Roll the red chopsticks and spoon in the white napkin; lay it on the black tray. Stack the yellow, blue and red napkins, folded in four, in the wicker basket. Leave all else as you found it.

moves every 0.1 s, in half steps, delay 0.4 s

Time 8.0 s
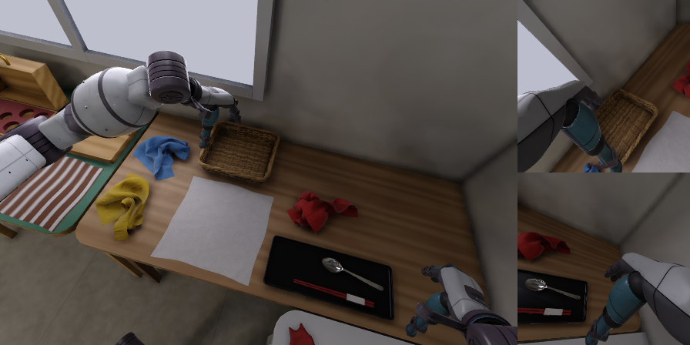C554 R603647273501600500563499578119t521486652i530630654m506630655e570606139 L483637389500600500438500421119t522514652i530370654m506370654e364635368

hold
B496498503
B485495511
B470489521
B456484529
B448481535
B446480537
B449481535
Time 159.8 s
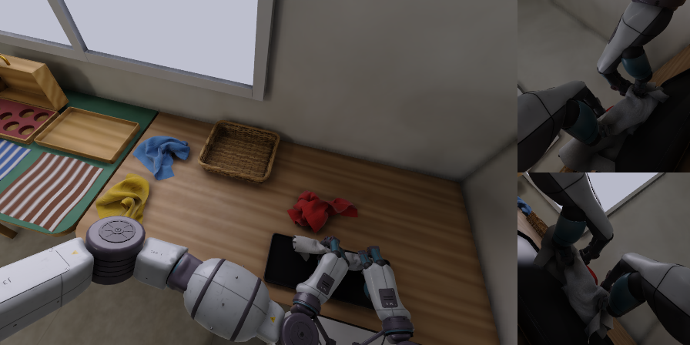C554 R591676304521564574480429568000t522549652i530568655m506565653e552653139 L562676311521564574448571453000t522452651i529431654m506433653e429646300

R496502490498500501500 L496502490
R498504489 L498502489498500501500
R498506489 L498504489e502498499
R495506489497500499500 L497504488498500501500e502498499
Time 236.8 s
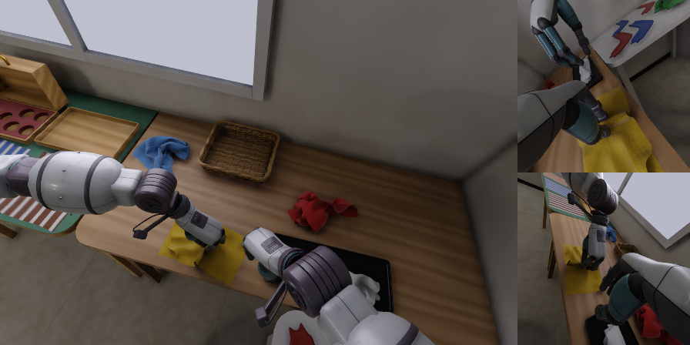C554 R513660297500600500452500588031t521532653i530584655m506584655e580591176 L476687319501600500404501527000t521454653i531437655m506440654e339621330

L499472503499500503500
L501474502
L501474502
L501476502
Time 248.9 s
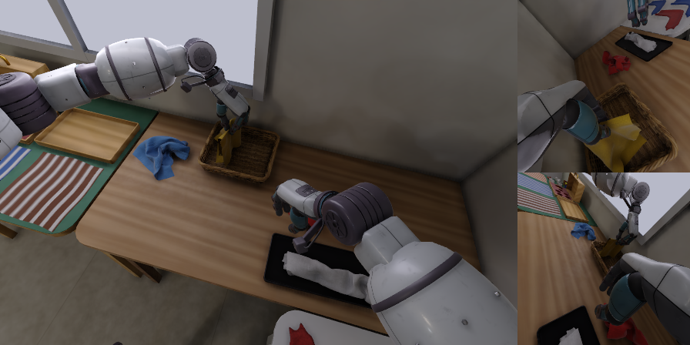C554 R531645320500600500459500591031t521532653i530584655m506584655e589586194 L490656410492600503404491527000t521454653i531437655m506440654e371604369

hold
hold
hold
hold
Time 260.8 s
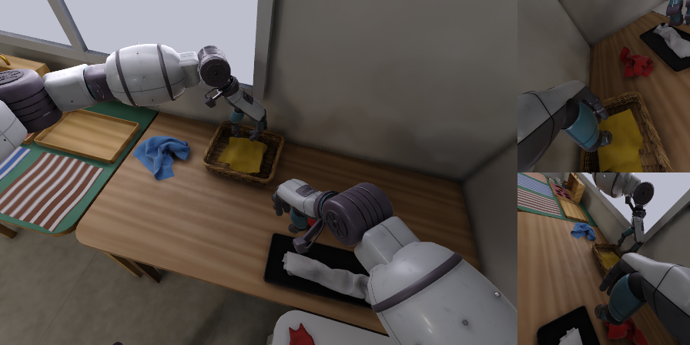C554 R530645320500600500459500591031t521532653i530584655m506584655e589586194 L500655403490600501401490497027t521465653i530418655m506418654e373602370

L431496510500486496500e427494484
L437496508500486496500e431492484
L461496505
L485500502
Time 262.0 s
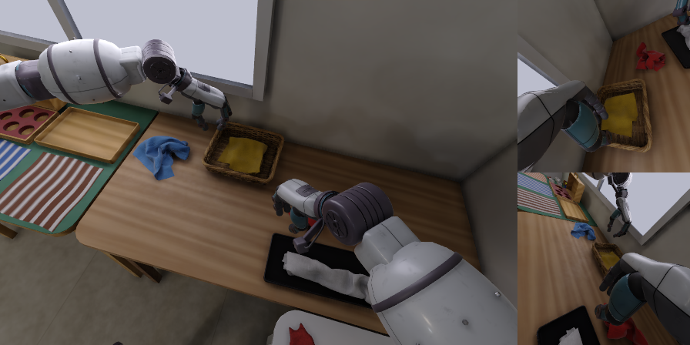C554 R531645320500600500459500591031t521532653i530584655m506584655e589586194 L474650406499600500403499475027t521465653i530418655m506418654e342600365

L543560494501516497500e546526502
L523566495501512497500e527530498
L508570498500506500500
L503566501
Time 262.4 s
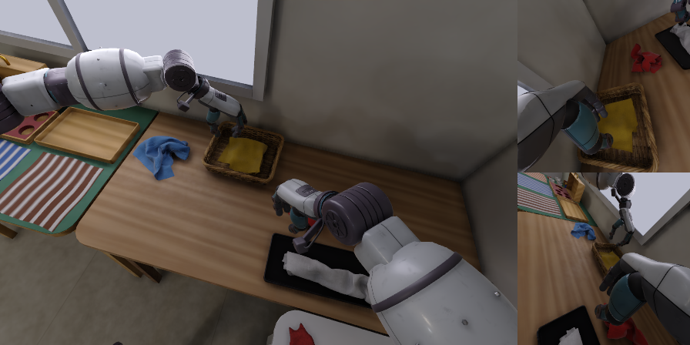C554 R531645320500600500459500591031t521532653i530584655m506584655e589586195 L488658405499600500401499484039t521472653i530412655m506412654e355605367

L500562500
L499540498
hold
hold
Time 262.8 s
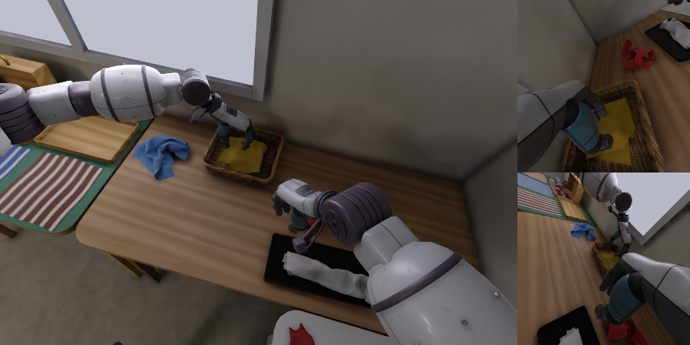C554 R530645320500600500459500591031t521532653i530584655m506584655e589586195 L494671404500600499400500492041t521472653i530411655m506411654e362611367

hold
hold
hold
L501504502
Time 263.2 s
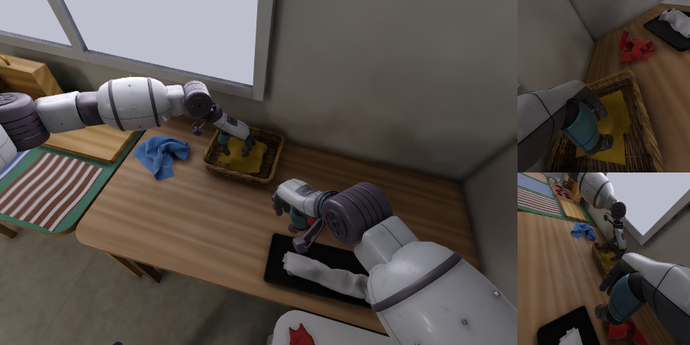C554 R530645320500600500459500591031t521532653i530584655m506584655e589586195 L494680404500600500400500492041t521472653i530411655m506411654e363615366

L501508502
L500510500
L500510500
L500512500
L500512500502502499500
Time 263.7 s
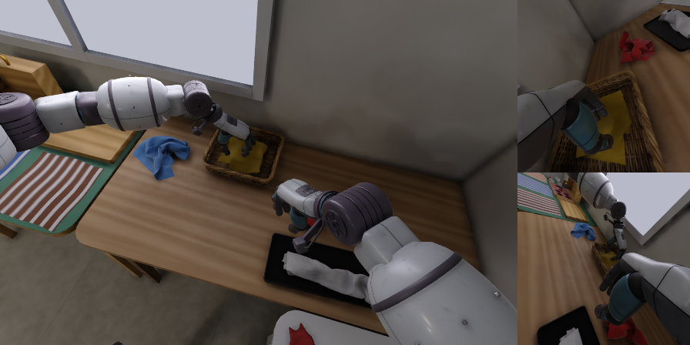C554 R530645320500600500459500591031t521532653i530584655m506584655e589586195 L494680404500600500400500492041t521472653i530411655m506411654e363615366

L500512500
L500512500
L501512502
L501512502
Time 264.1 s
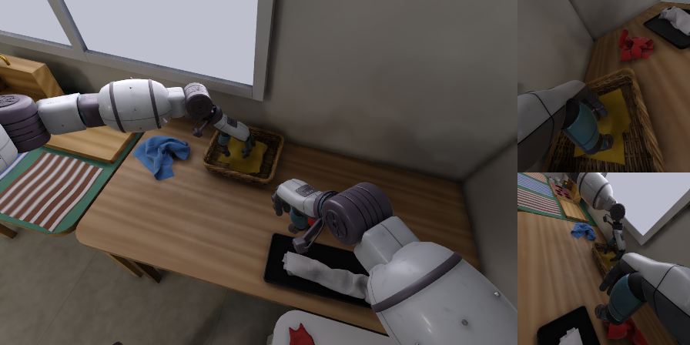C554 R530645320500600500459500591031t521532653i530584655m506584655e589586195 L494682404500600500400500492041t521472653i530411655m506411654e363616366

L500508500
L500504500
hold
hold
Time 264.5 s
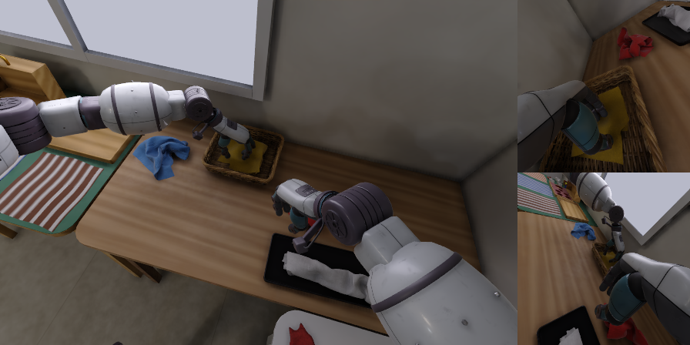C554 R530645320500600500459500591031t521532653i530584655m506584655e589586195 L494685404500600500400500493041t521472653i530411655m506411654e363618365

Lt500498500i500502500m500501500
Lt500495500i500506500m500505500
hold
Lt500496500i500506500m500505500
Lt500496500i500506500m500505500
Li500506500m500505500
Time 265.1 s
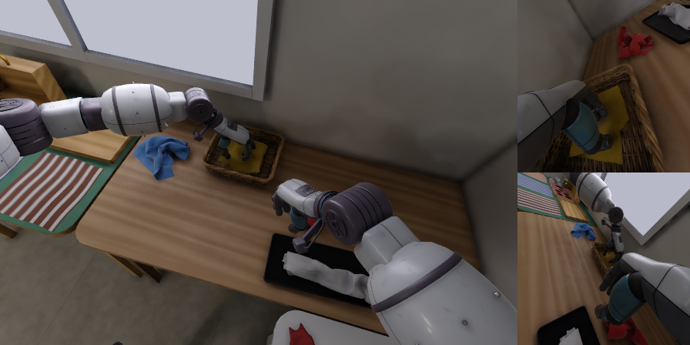C554 R530645320500600500459500591031t521532653i530584655m506584655e589586195 L494686404500600500400500493040t521472653i530412655m506412654e363618365

Lt500496500i500506500m500505500
Lt500496500i500506500m500505500
Lt500496500i500506500m500505500
Lt500496500i500506500m500505500
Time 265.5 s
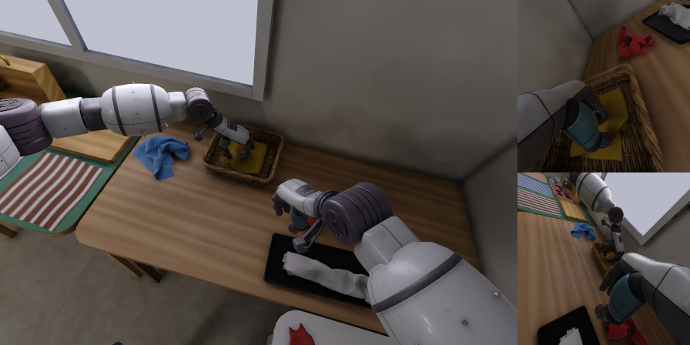C554 R530645320500600500459500591031t521532653i530584655m506584655e589586195 L494686404500600500400500493029t521467653i530419655m506418654e363618365

Lt500496500i500507500m500505500
Lt500495500i500507499m500505500
Lt500495500i500507499m500505500
Lt500495500i500507499m500505500
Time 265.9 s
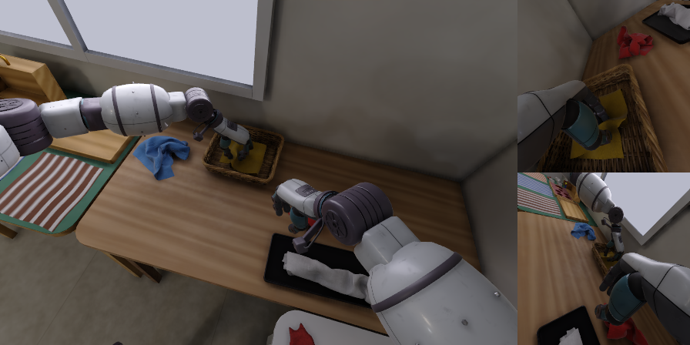C554 R530645320500600500459500591031t521532653i530584655m506584655e589586195 L494686404500600500400500493017t521463653i530426655m506424654e363618365

Lt500494500m500506500
Lt500493499i500505499m500506499
Lt500497499m500506499
Lt501495499i500503499m500503499
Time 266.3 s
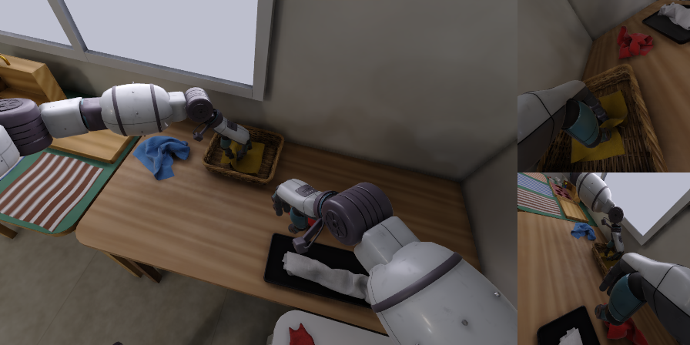C554 R530645320500600500459500591031t521532653i530584655m506584655e589586195 L494686404500600500400500493007t521459654i530434655m506429655e363618365

Lt501490497i499505498
Lt502484496i499508497m500503498
Lt502480494i499511496m501504498
hold
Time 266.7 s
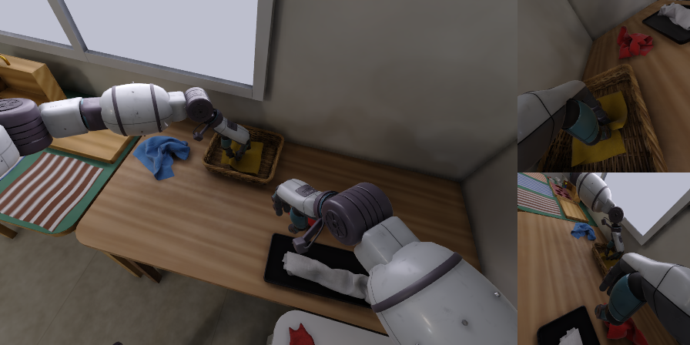C554 R530645320500600500459500591031t521532653i530584655m506584655e589586195 L494686404500600501400500493002t521458654i530436655m506435655e363618365

L500502500
Lm500504498
hold
hold
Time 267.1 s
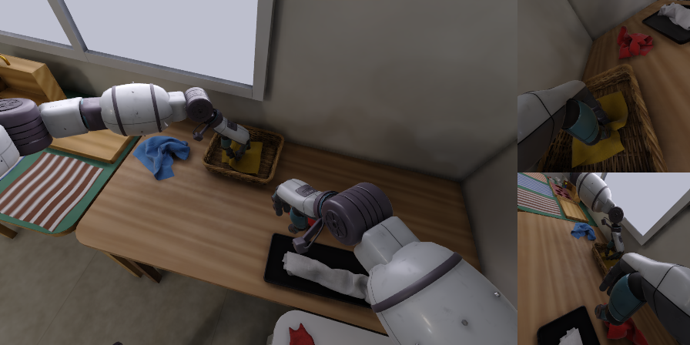C554 R530645320500600500459500591031t521532653i530584655m506584655e589586195 L494686404500600501400500493000t520456654i530437655m506436654e363618365

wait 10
L500488500e499488503
L500474500e496482505
L503462501e496480505
L501464497497500499500e496482505
L503456501e499480506
L500458500
L500462500500498500500
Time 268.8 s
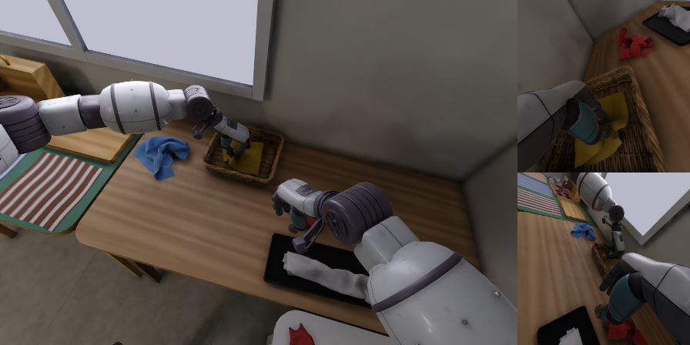C554 R530645320500600500459500591031t521532653i530584655m506584655e589586194 L494683404500600501400500493000t520456654i530438655m506436654e363616366

L500468500
L502480499
L500492500
hold
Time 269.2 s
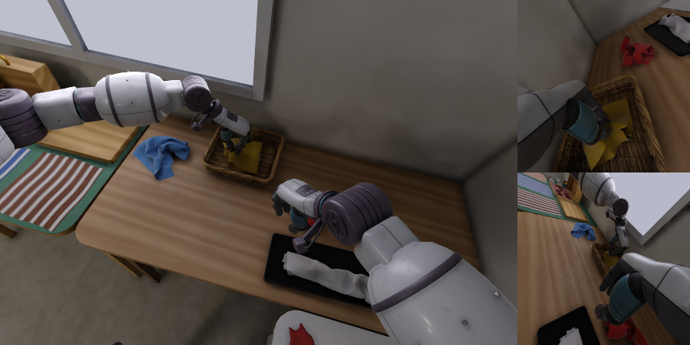C554 R530645320500600500459500591031t521532653i530584655m506584655e589586194 L494675404501600500400500493000t520456654i530438655m506436654e362612367

hold
hold
hold
hold
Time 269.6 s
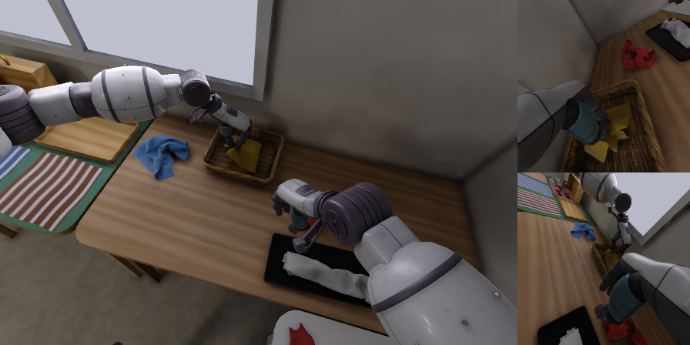C554 R530645320500600500459500591031t521532653i530584655m506584655e589586194 L494670404501600500400501492000t520456654i530438655m506436654e362611367

R500498500500504507500t500497500i500503500m500504500 L500482500
R499496503499508514500t500493500i500507500m500507500 L500462500501500497500
R499496503502512518500i500506500 L499450498500500496500
R499496503502512518500 L496454498500500496500
R498496504500512519500 L496452498501500494500e488480503
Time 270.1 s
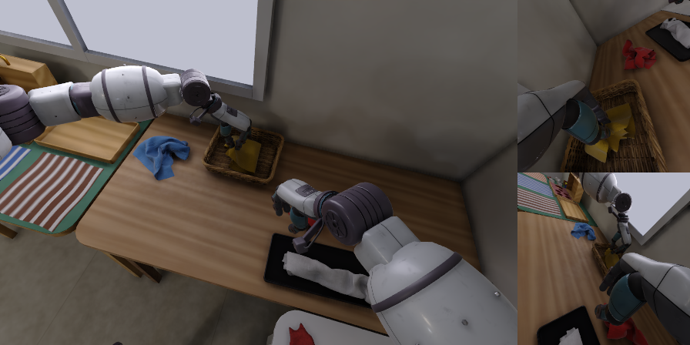C554 R530645320500600500459500591031t521532653i530584655m506584655e589586194 L494670404501600500400501492000t520456654i530438655m506436654e362611367

R496496505501512521500 L497450499501500494500e485478502
R496498505501512521500 L496450498500500496500e488478503
R496498505501512521500 L495450496499500494500
R493496507502512522500 L493446497
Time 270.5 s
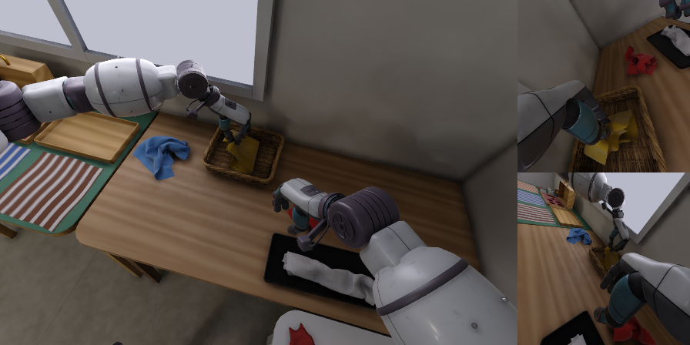C554 R530644321489599501465495594044t521526653i530590655m506590655e589587192 L494662404503600500400503492000t520456654i530438655m506436654e360608368

R491498505502514522500 L492444498501500494500
R493500507500514523500 L492442495500502493500
R491500508500514523500 L491442494499502494500
R489500509501516525500 L491442496499500494500e484478501
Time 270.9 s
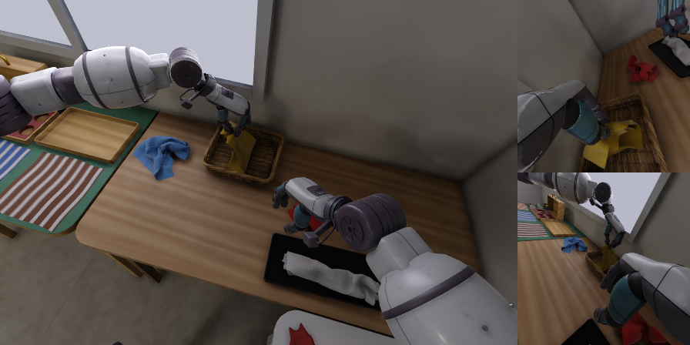C554 R528643322474597503475491596045t521525653i530590655m506590655e589588190 L493651403507600500401507492000t520456654i530438655m506436654e357604368

R489502509501516525500 L491438496496500490500e481478500
R486502508501516528500 L488434496492502486500
R485504509501516528500 L483432499486502485500
R482504513501518528500 L480430498482502483500
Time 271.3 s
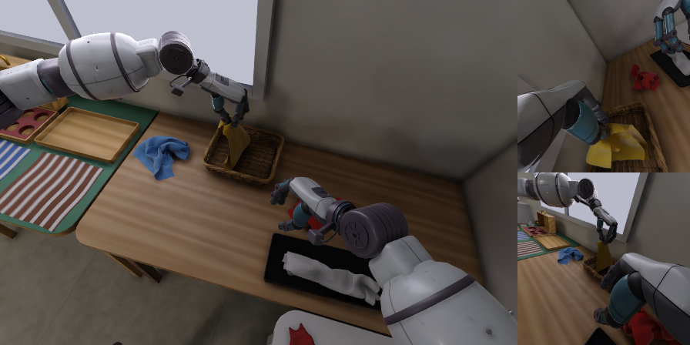C554 R526643324459591506486487598045t521525653i530590655m506590655e588590187 L492639402511599500401511493000t520456654i530438655m506436654e354601368

R481504514502518529500e499506498 L477430498481502481500
R478504514502518529500 L475432497482502483500
R476504515502518529500 L474432495482504483500
R474504516502518529500 L471438492484504482500e470504490
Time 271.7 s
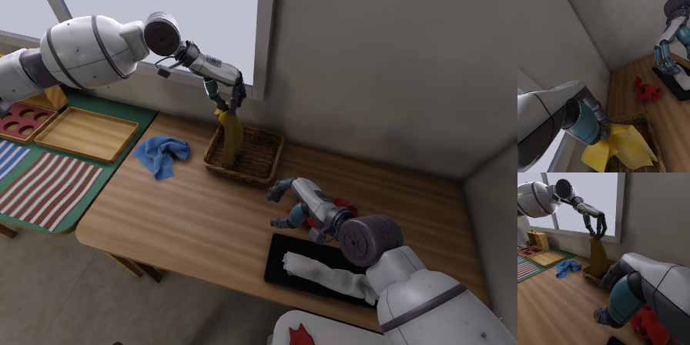C554 R522642326443581513501485599045t521525653i530590655m506590655e588592186 L489625401520598495402520493000t520456654i530438655m506436654e349598367

R474506516501518528500 L470448493484502482500e468504489
R473504517500516526500 L469460491483502484500e469508488
R473504517500514523500 L469470491485502488500
R474504519501512521500 L465476489492502491500
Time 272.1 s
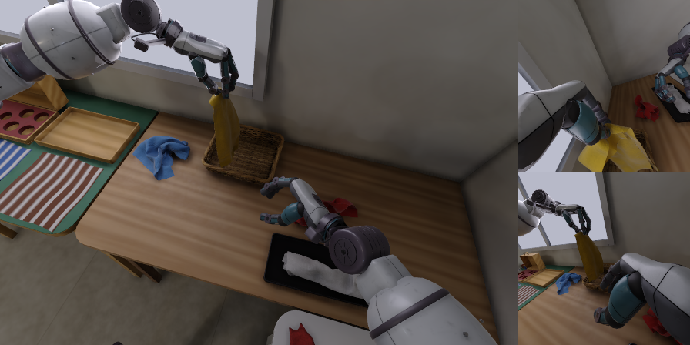C554 R517643329429567522517486598045t521525653i530590655m506591655e588594186 L485610400532593483405531491000t520456654i530438655m506436654e344599366

R474504519501510516500 L464480484
R473502517501508513500 L461482482
R474502516500508512500 L459482479
R476502517500508512500 L455486476
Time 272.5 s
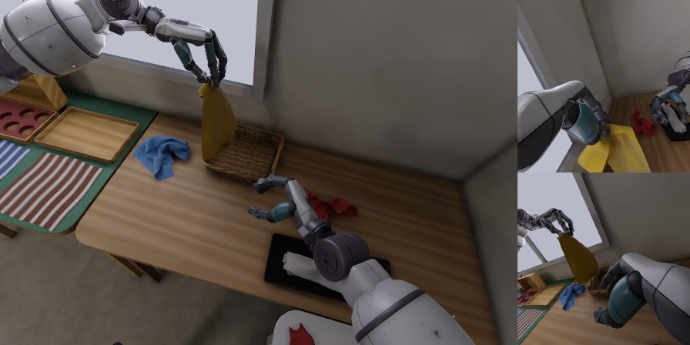C554 R511643333421553531530490595045t521525653i530590655m506591655e588596189 L479600398543586473410541489000t520456654i530438655m506436654e337600364

R474500519500508512500 L453488477e452486480
R475502520500508512500 L451490478
R474502519503508512500 L450490477
R476502517502508511500 L450494477498500501500
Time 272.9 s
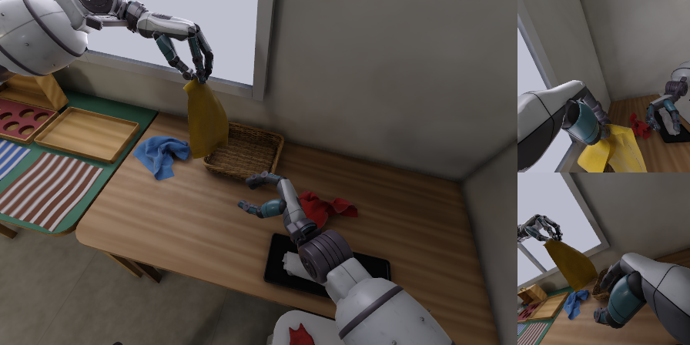C554 R506643337418544536537493593045t521525653i530590655m506591655e587605191 L471596394544585472410543489000t520456654i530438655m506436654e329599361

R476502517502506511500 L452492476
R477500519500506512500 L451494474
R477502516499506510500 L452498476
R486500511 L470500486
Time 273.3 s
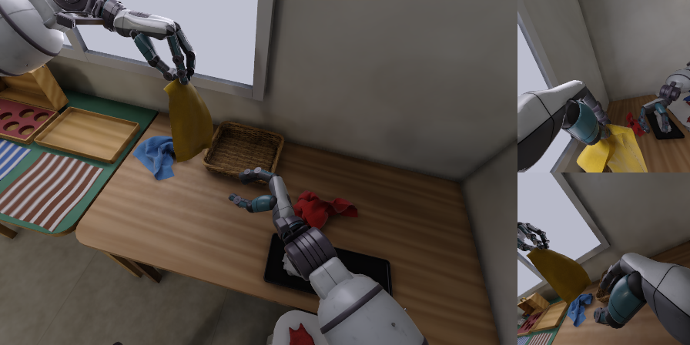C554 R500643342416537540542496591045t521525653i530590655m506591655e583619193 L460594389544585472410543489000t520456654i530438655m506436654e319597356

R493500504501502502500 L490500495
hold
hold
hold
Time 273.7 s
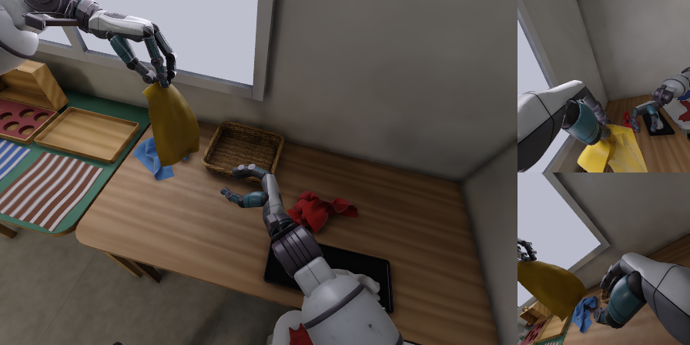C554 R495643345416531544546500589045t521525653i530590655m506591655e578631196 L450592384544585472410543488000t520456654i530438655m506436654e309596350

hold
L497500499
R497500499
hold
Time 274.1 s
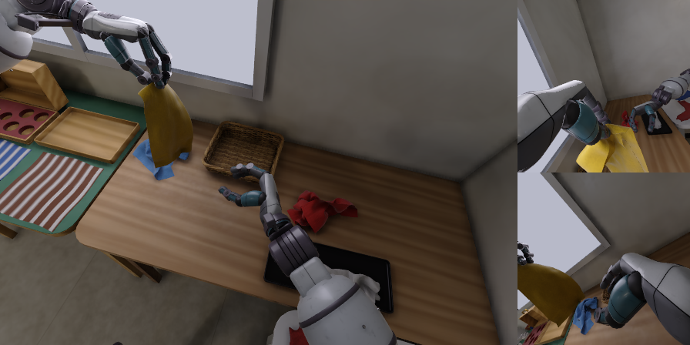C554 R495643346416530545547500588045t521525653i530590655m506591655e577633196 L449592383544585472410542488000t520456654i530438655m506436654e308596349

hold
hold
B497499500
B487497500
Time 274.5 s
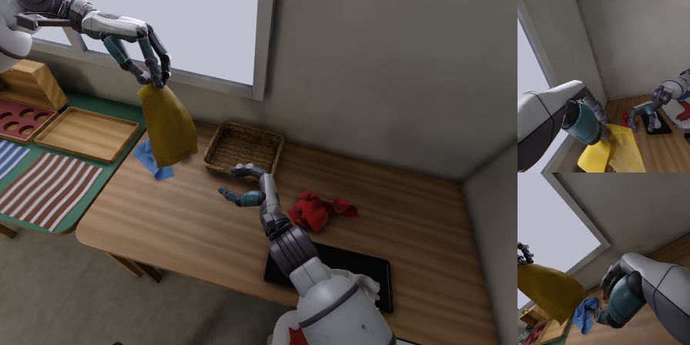C554 R494643346416530545547500588045t521525653i530590655m506591655e577633196 L449592383544585472410542488000t520456654i530438655m506436654e308596349

L499498498 B473494500
B458491499
B449488499
B446488499
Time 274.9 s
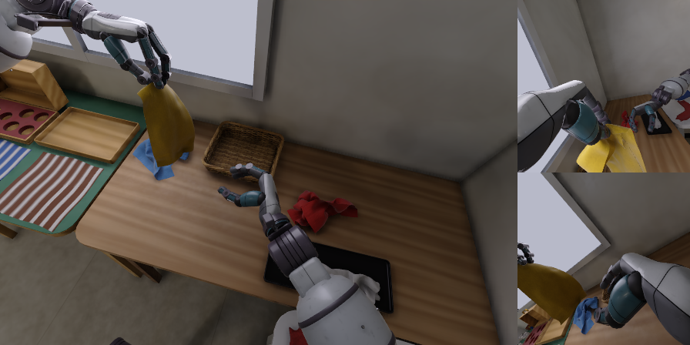C554 R494643346416530544547500588045t521525653i530590655m506591655e577633196 L449593383544585471410542488000t520456654i530438655m506436654e308596349

B451489499
B463492499
B479495500
hold
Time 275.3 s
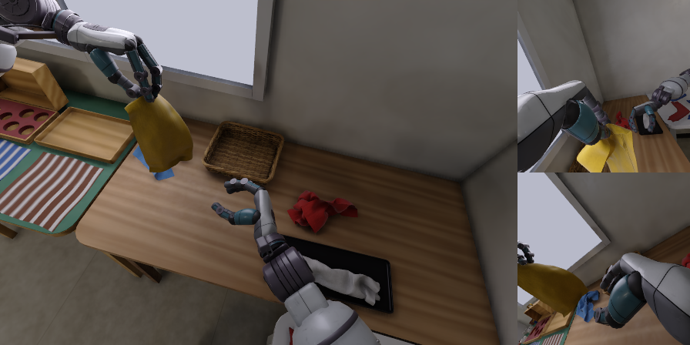C554 R490643331416530544547500588045t521525653i530590655m506591655e573633180 L445593368544585471410542489000t520456654i530438655m506436654e304596334

hold
hold
hold
hold
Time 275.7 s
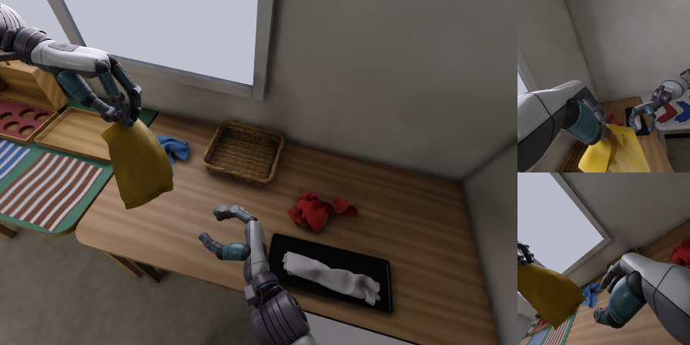C554 R485642313416530545547499588045t521525653i530590655m506590655e568634163 L440592350544585472410543489000t520456654i530438655m506436654e299596318

hold
hold
hold
hold
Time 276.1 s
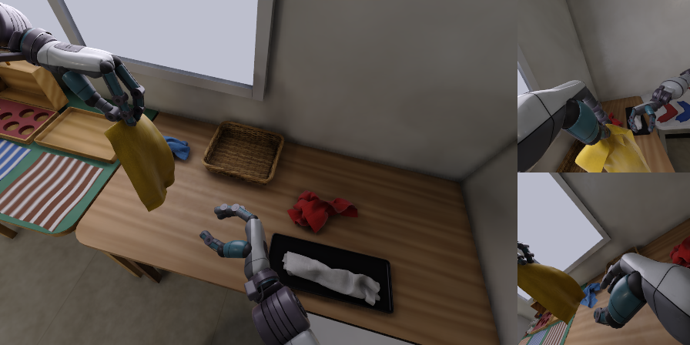C554 R486643315416530545547500588045t521525653i530590655m506591655e568634164 L441593352544585471410542489000t520456654i530438655m506436654e300596318

hold
hold
hold
hold
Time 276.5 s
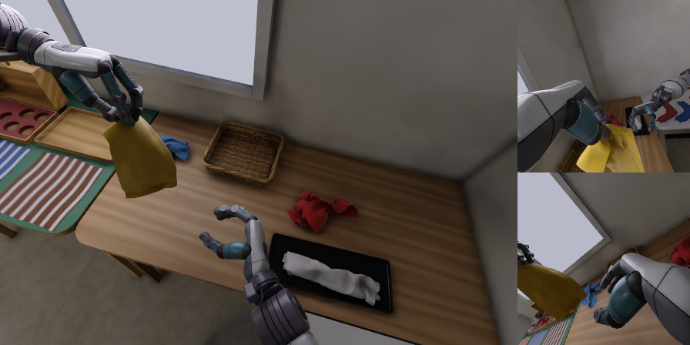C554 R486643314416530545547500588045t521525653i530590655m506591655e568633164 L440592352544585471410542489000t520456654i530438655m506436654e300596318

hold
hold
hold
hold
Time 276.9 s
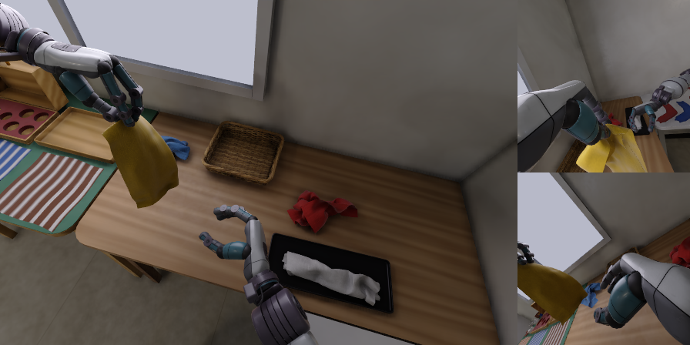C554 R485643314416530545547500588045t521525653i530590655m506591655e568633164 L440592351544585471410542489000t520456654i530438655m506436654e299596318

hold
hold
hold
hold
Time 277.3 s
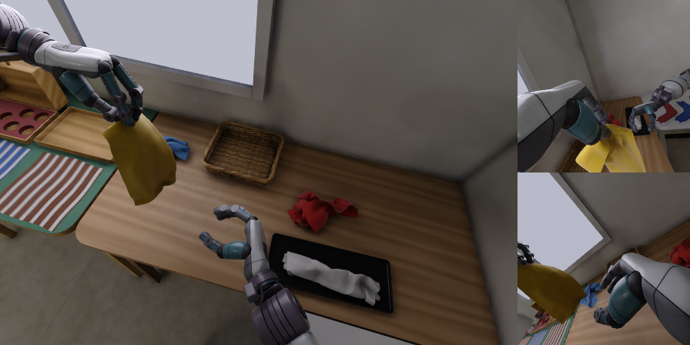C554 R485643314416530545547500588045t521525653i530590655m506591655e568633164 L440592351544585471410542489000t520456654i530438655m506436654e299596318

hold
hold
hold
hold
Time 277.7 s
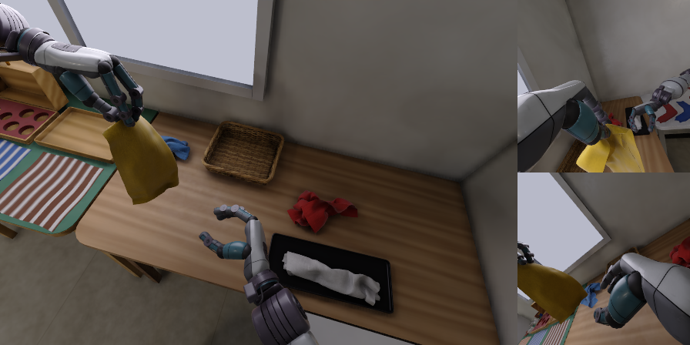C554 R485643314416530545547500588045t521525653i530590655m506591655e568633164 L440592351544585471410542489000t520456654i530438655m506436654e299596318

hold
hold
hold
hold
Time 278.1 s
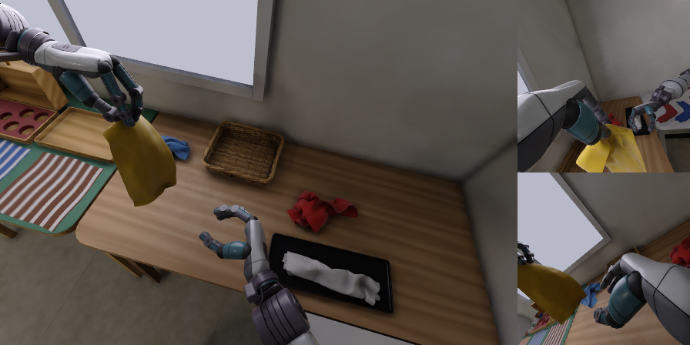C554 R485643314416530545547500588045t521525653i530590655m506591655e568633164 L440592351544585471410542489000t520456654i530438655m506436654e299596318

hold
hold
hold
R497500499500502500500 L500498500500494500500
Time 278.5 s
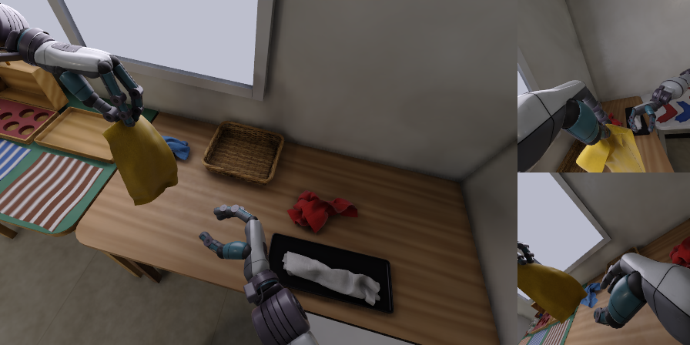C554 R485643314416530545547500588045t521525653i530590655m506591655e568633164 L440592351544585471410542489000t520456654i530438655m506436654e299596318

R497500499500504500500 L500498500500486500500
R496498498500506500500 L500498500500482500500
R496498498500506500500 L500498500500482500500
R496500498500506500500 L500498500500482500500
R497500499500506500500 L502496499500482500500
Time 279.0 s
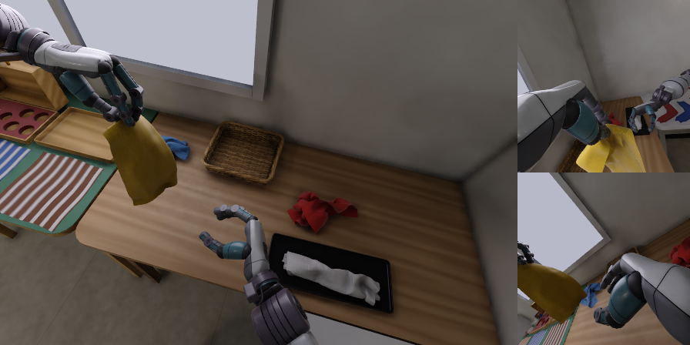C554 R485643314416530545547500588045t521525653i530590655m506591655e568634164 L440592352544585472410542487000t520456654i530438655m506436654e299595318

R497500499500508500500 L503496501502480499500
R497498499500508500500 L501496502502480499500
R494498499500508500500 L500498500500480500500
R494498499500508500500 L500496500500478500500
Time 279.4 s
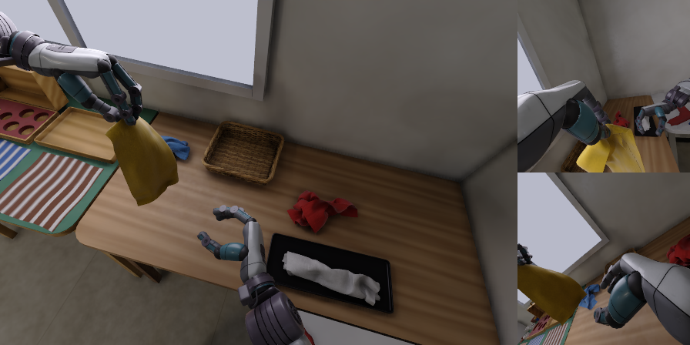C554 R485643314418530549551500586045t521525653i530590655m506591655e565639163 L440592352547585478413542476000t520456654i530438655m506436654e295593315

R494500499500508500500 L502496499502476499500
R496500498500508500500 L503496501502476499500
R494500499500508500500 L503498501500476500500
R494500499500508500500 L503498501500476500500
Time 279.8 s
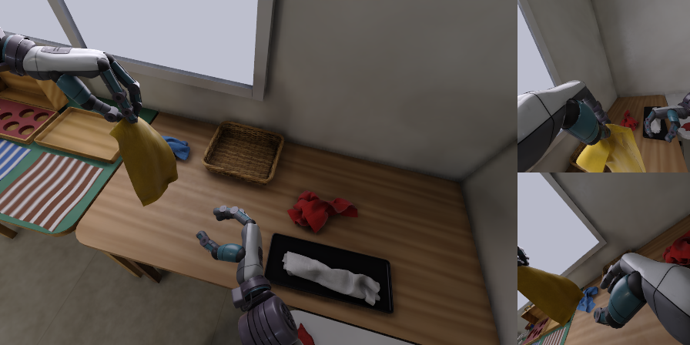C554 R484643314421530553555500583045t521525653i530590655m506591655e562645162 L441591352550585485417542464000t520456654i530438655m506436654e292591313

R494500499500508500500 L501496502500476500500
R494498499500508500500 L501496502500474500500e496488498
R494498499502508499500 L502496499500474500500
R496498498502508499500 L502496499500474500500
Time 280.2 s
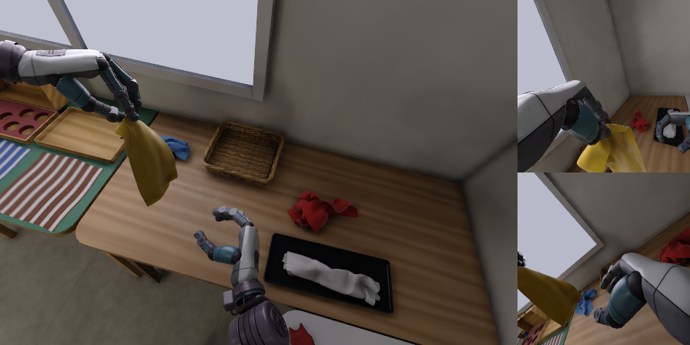C554 R483643314424531557560500580045t521525653i530590655m506591655e558650161 L442591353552585494424542450000t520456654i530438655m506436654e289589311

R494500499500510500500 L504496500501476502500
R494500499500510500500 L504496500503476501500
R496500500500508500500 L503496501502476499500
R494500499500508500500 L503496501500476500500
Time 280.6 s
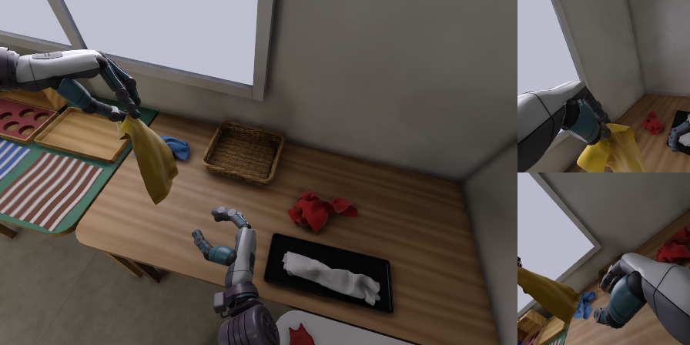C554 R483642314428531562565499576045t521525653i530590655m506591655e554656160 L442590353552585503435542437000t520456654i530438655m506436654e288587310

R494498499500508500500 L503496501500476500500
R497498499500508500500 L503496501500478500500
R497498499500508500500 L503496501501478502500
R494500499500506500500 L504498500501480502500
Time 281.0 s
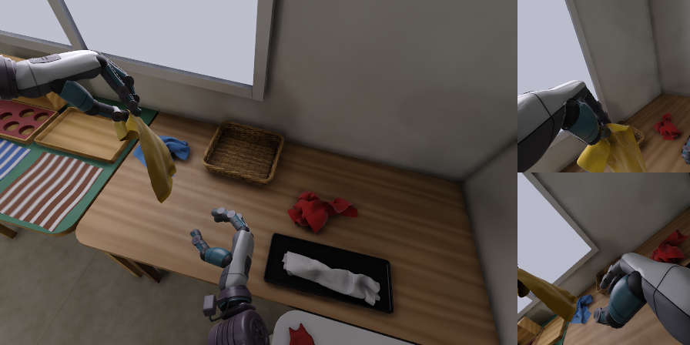C554 R482642314432531566569499572045t521525653i530590655m506591655e549661160 L442589353551585512447543427000t520456654i530438655m506436654e291587312

R494500499500506500500 L504498500500482500500
R496500498500506500500 L503498501500482500500
R496500498500506500500 L502498499501482502500e526498519
R496500500500506500500e487512506 L502498499501482502500
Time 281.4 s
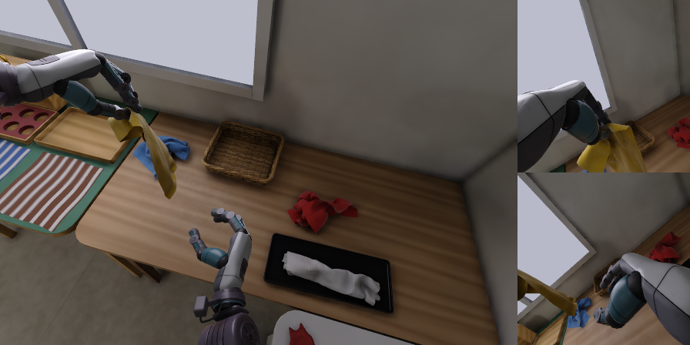C554 R481642313436531570574500568045t521525653i530590655m506591655e545666161 L443588354548585520459542419000t520456654i530438655m506436654e295588316

R496498500500506500500e487512506 L504496500500482500500
R497498499500506500500e486512504 L503498501500484500500
L501502502501490502500
L500500500
